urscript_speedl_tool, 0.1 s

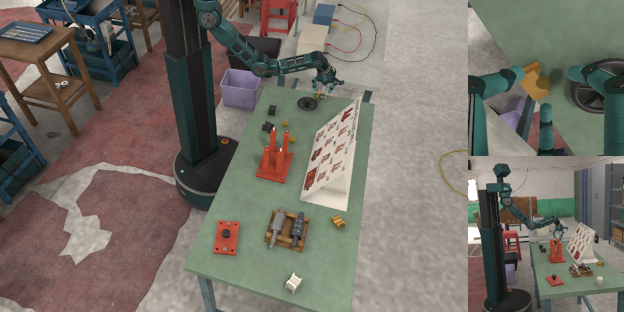R 441 1181 1482, 2 100 9, -96 4 -27, 61, tips 0 -39 153, 34 19 152, -33 19 152. Base. Camera 1233, -2 75 66, 100 2 0

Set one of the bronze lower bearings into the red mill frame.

speedl(in_tool([-0.003, -0.001, 0.080, 0.00, 0.00, 0.00]), a=5)
rq_move(151)
set_thumb([0.000, 0.000, 0.000])
set_index([0.000, 0.000, 0.000])
set_middle([0.000, 0.000, 0.000])
set_base([0.000, 0.000, 0.00])
